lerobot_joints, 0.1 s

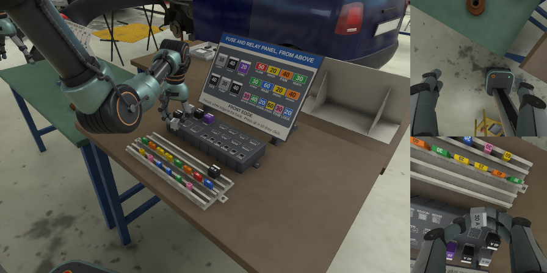R joints 9 15 89 17 -98 -85, 466 -315 960, 0 5 -100, 8 100 5, 21, tips 0 -19 145, 12 19 146, -12 19 146. L joints 23 21 92 21 -114 91, 514 360 1084, 0 0 -100, 0 -100 0, 126, tips 0 75 145, 12 -74 147, -12 -74 147. Torso joints 931. Base. Camera -226 -625 1442, 78 23 -59, 29 -96 1
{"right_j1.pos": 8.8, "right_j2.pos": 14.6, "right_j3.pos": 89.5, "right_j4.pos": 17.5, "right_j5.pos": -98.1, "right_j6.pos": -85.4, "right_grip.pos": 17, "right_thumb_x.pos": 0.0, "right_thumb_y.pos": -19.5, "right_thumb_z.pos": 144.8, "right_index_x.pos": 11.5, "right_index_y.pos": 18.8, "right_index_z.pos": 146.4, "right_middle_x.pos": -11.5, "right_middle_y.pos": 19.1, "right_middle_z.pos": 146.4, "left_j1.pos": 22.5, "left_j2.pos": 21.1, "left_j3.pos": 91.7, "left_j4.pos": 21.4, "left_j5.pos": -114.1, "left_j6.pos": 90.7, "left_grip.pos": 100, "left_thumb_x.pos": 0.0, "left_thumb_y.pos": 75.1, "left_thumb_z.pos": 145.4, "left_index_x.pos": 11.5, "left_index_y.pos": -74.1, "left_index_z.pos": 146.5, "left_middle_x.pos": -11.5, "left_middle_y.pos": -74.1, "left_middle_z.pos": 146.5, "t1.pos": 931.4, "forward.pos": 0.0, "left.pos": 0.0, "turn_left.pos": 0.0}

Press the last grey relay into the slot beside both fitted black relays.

{"right_j1.pos": 9.6, "right_j2.pos": 14.7, "right_j3.pos": 88.6, "right_j4.pos": 17.4, "right_j5.pos": -96.6, "right_j6.pos": -64.2, "right_grip.pos": 5, "right_thumb_x.pos": 0.0, "right_thumb_y.pos": 12.1, "right_thumb_z.pos": 127.7, "right_index_x.pos": 11.5, "right_index_y.pos": -8.2, "right_index_z.pos": 134.5, "right_middle_x.pos": -11.5, "right_middle_y.pos": -5.5, "right_middle_z.pos": 135.8, "left_j1.pos": 22.5, "left_j2.pos": 21.1, "left_j3.pos": 91.7, "left_j4.pos": 21.5, "left_j5.pos": -114.1, "left_j6.pos": 90.7, "left_grip.pos": 100, "left_thumb_x.pos": 0.0, "left_thumb_y.pos": 75.2, "left_thumb_z.pos": 145.4, "left_index_x.pos": 11.5, "left_index_y.pos": -74.1, "left_index_z.pos": 146.5, "left_middle_x.pos": -11.5, "left_middle_y.pos": -74.1, "left_middle_z.pos": 146.5, "t1.pos": 931.4, "forward.pos": -0.1, "left.pos": -0.1, "turn_left.pos": 0.0}
